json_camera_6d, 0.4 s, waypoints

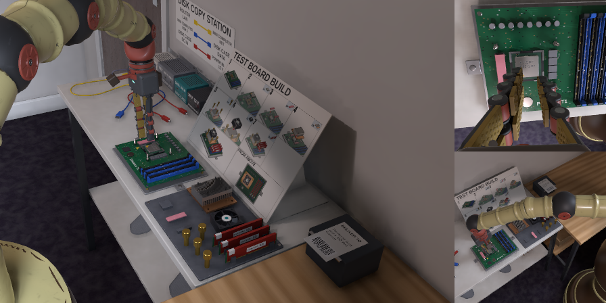R -216 -54 1440, 1 88 48, 51 41 -76, 18. Camera 830, 4 -83 -55
{"arm": {"position": [-0.216, -0.054, 1.440], "rotation": [0.859, -0.254, 0.445, 0.512, 0.408, -0.756], "gripper": 0.018}}

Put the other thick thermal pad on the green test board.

{"arm": {"position": [-0.167, 0.027, 1.327], "rotation": [0.858, -0.254, 0.446, 0.513, 0.447, -0.733], "gripper": 0.018}}
